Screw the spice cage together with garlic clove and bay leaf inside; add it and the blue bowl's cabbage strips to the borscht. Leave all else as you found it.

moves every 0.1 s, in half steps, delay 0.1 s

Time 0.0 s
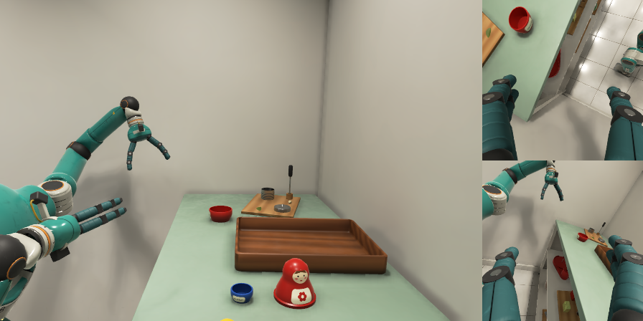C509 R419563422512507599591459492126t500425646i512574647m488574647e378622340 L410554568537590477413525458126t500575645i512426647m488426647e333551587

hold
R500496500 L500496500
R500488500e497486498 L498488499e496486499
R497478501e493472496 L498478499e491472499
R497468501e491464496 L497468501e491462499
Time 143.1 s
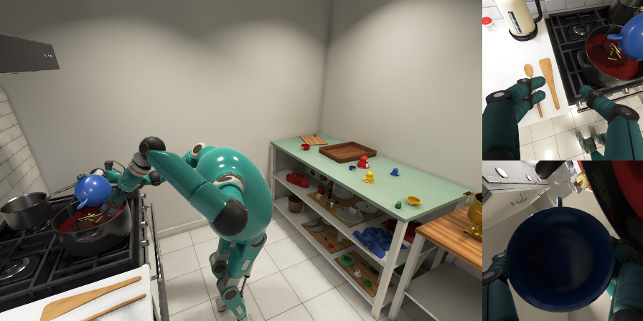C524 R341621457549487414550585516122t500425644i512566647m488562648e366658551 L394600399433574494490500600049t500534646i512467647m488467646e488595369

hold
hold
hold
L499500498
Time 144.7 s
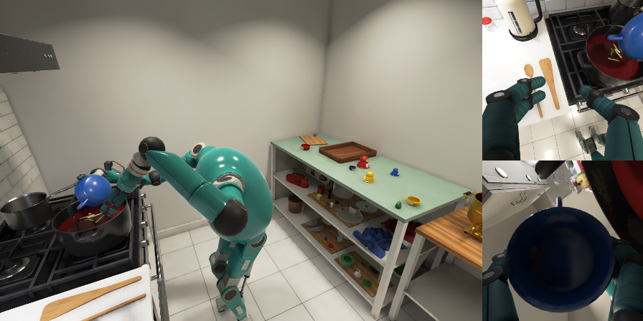C524 R341621457549487414550585516122t500425644i512566647m488562648e366658551 L394600399433574494490500600049t500534646i512467647m488467646e488595369

R503496501502500506500
R507494500504498517500
R516490499506494530500
R522490497506494542500
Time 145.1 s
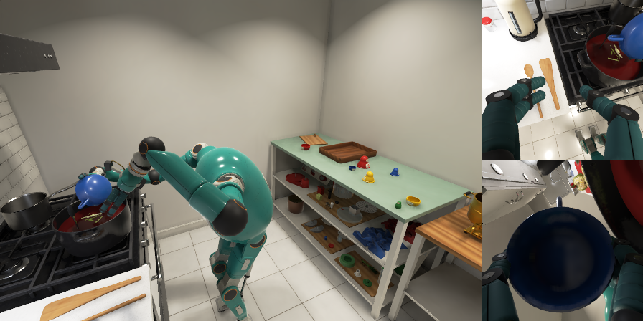C524 R342620457551493414542589518122t500425644i512566647m488562648e365656551 L394600399433574494490500600049t500534646i512467647m488467646e488595369

R529490497508492555500
R535492498510490565500
R537494501510490573500
R534498504510490575500
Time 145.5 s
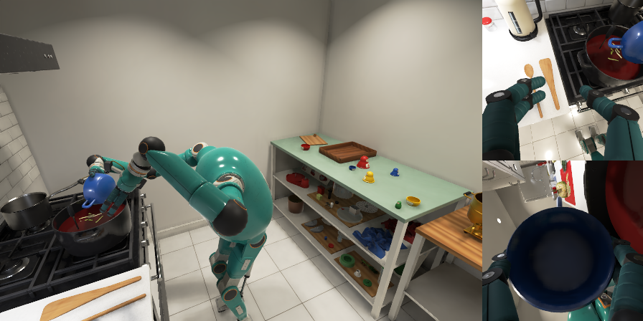C524 R349619456553523418499597526122t500425644i512566647m488562648e361647551 L394600399433574494490500600049t500534646i512467647m488467646e488595369

R525502505507488575500
R516506506505488576500
R505510511504490574500e493464526
R496510522502492571500
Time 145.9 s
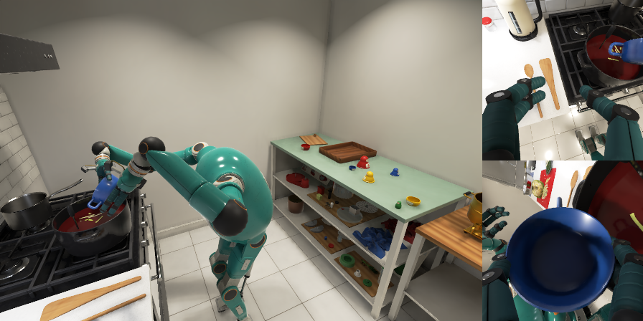C524 R353622458533557425438573528122t500425644i512566647m488562648e359635556 L394600399433574494490500600049t500534646i512467647m488467646e488595369

R488510539501494567500
R484508554501498559500
R481504576501500552500
R482500592502504547500
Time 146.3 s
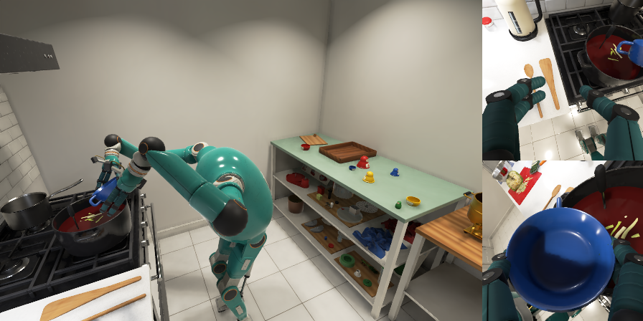C524 R349624470506567426411537527122t500425644i512565647m488562648e359633569 L394600399433574494491500600049t500534646i512467647m488467646e488595369

R483498600502506542500
R484498602500506539500
R487498588500506532500
R489498570502506525500
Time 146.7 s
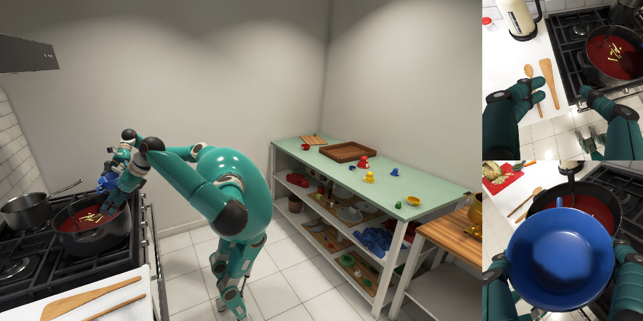C524 R345624489485566427406512531122t500424644i512565647m488562648e364633586 L394600399433574494491500600049t500534646i512467647m488467646e488595369

R492498549502504518500
R496498529501502512500
R497498514
hold
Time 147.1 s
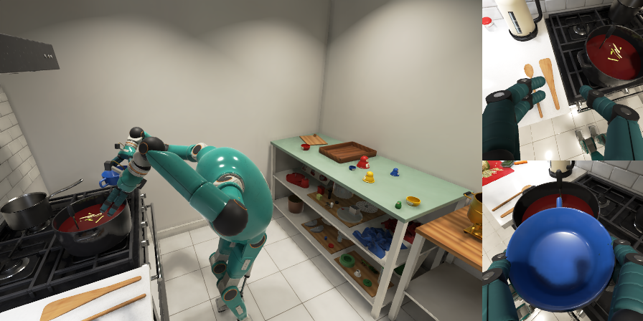C524 R344623499475564428406500533122t500424644i512565647m488562648e370633598 L394600399433574494490500600049t500534646i512467647m488467646e488595369

hold
hold
hold
hold
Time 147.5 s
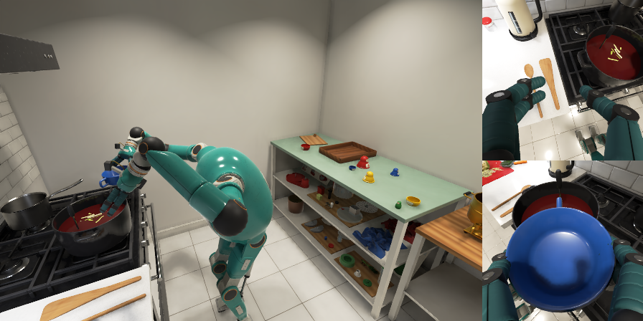C524 R343623499475564428406501533122t500424644i512565647m488562648e370633598 L394600399433574494490500600049t500534646i512467647m488467646e488595369

hold
hold
hold
hold
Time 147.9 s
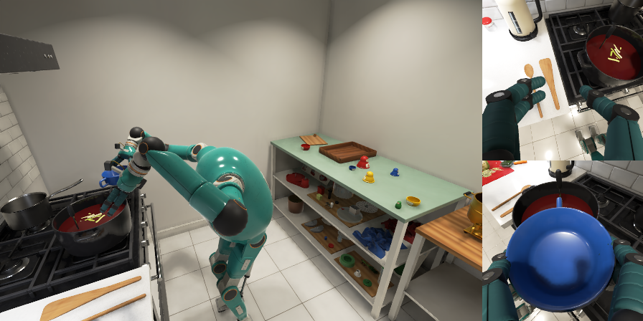C524 R343623499475564428406501533122t500424644i512565647m488562648e370633598 L394600399433574494490500600049t500534646i512467647m488467646e488595369

hold
hold
hold
hold
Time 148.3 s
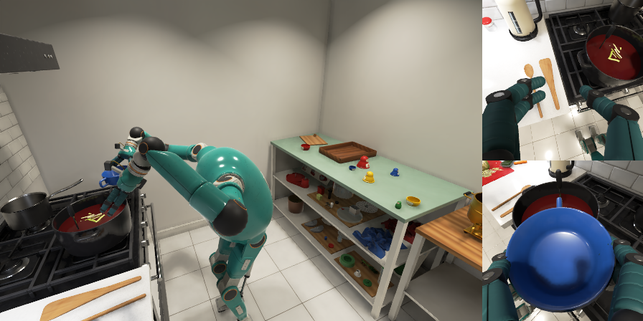C524 R343623499475564428406501533122t500424644i512565647m488562648e370633598 L394600399433574494490500600049t500534646i512467647m488467646e488595369

hold
hold
hold
hold
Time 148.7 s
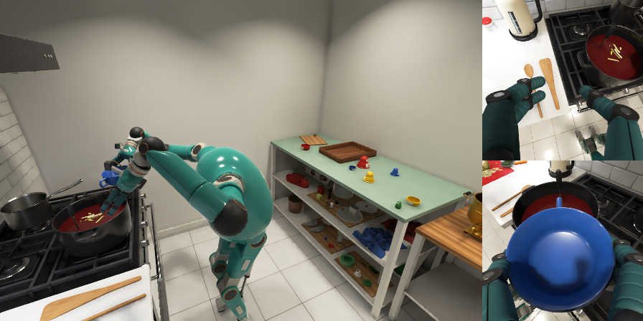C524 R343623499475564428406501533122t500424644i512565647m488562648e370633598 L394600399433574494490500600049t500534646i512467647m488467646e488595369

hold
hold
B499500504
B497501510
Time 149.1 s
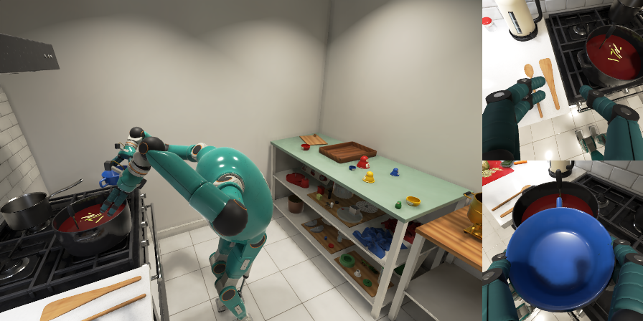C524 R343623498475564428406501533122t500424644i512565647m488562648e370633598 L394600398433574493490500600049t500534646i512467647m488467646e488595369

L503500501 B494502517
B491502524
R503498501 B489503532
B486503538
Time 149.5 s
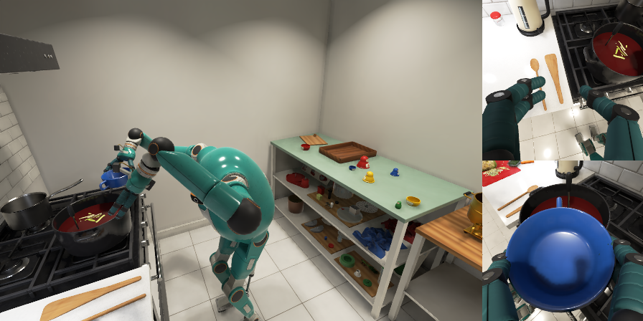C524 R348623489480564426404501526122t500424644i512565647m488562648e367633590 L406600394434574489483500599049t500534646i512467647m488467646e502595371

B484504544
B483504550
B481505556
B478505561
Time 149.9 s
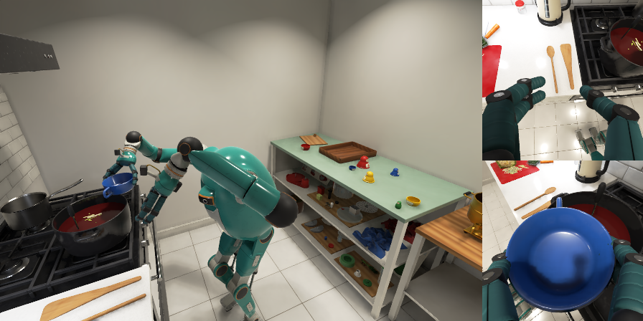C524 R358623474490564424401501514122t500424644i512565647m488562648e364633579 L427600387436574480471500596049t500534646i512467647m488467646e521595375

B477505565
B476505569
B474505574
B473506577
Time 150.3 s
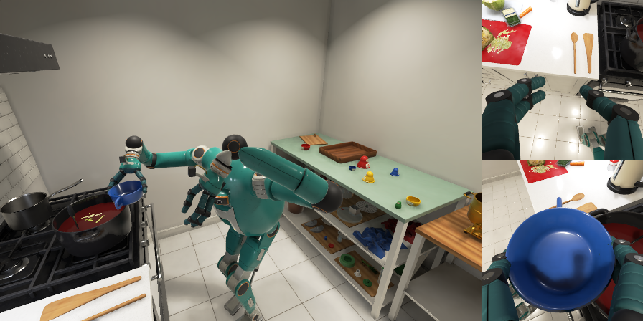C524 R380623451508564424400501490122t500424644i512565647m488562648e362633552 L468601382442574466449500586049t500534646i512467647m488467646e566595395

B472506579
B472506580
B471506582
B471506583
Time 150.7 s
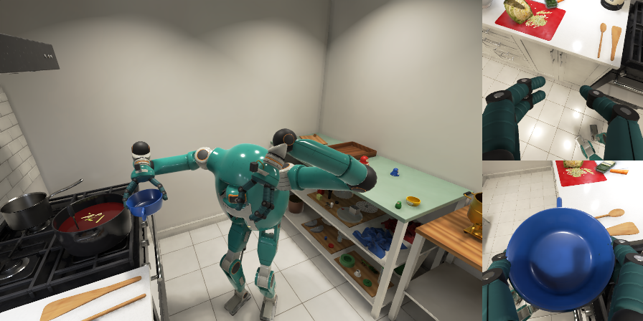C524 R409623432526564428406501466122t500424644i512565647m488562648e367633526 L511601387452574453430500571049t500534646i512467647m488467646e603595423

B470506583
B471506582
B471506582
B472505580
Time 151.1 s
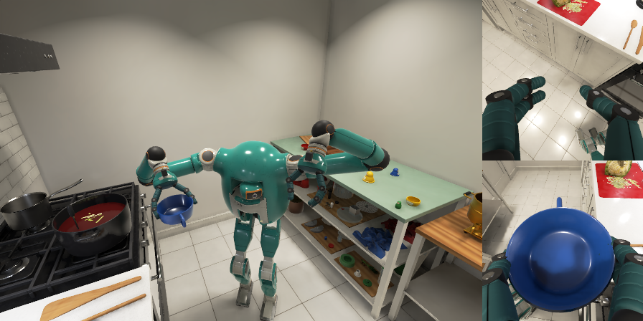C524 R442623421543564437417501444122t500424644i512565647m488562648e378633501 L553600403466574442414500551049t500534646i512467647m488467646e632595461

B473505578
B474505575
B475506571
B476506566
